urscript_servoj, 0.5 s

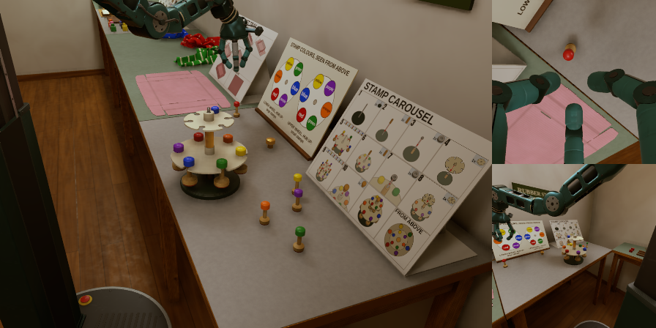R joints -53 45 60 -17 -63 -156, 472 474 1057, 7 5 -100, -85 -52 -9, 31, tips 0 -24 152, 21 12 152, -20 12 152. Torso joints 827. Base. Camera 452 -903 1451, 4 87 -49, 100 -3 2
servoj([-0.9335, 0.7934, 1.0409, -0.2983, -1.1058, -2.7247])
rq_move(202)
set_thumb([0.000, -0.024, 0.152])
set_index([0.021, 0.012, 0.152])
set_middle([-0.020, 0.012, 0.152])
set_torso([0.827])
set_base([0.000, 0.000, 0.0000])

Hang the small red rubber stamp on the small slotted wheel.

servoj([-0.9503, 0.8492, 0.9020, -0.3108, -0.9924, -2.7196])
rq_move(201)
set_index([0.020, 0.012, 0.152])
set_base([0.000, 0.000, 0.0004])
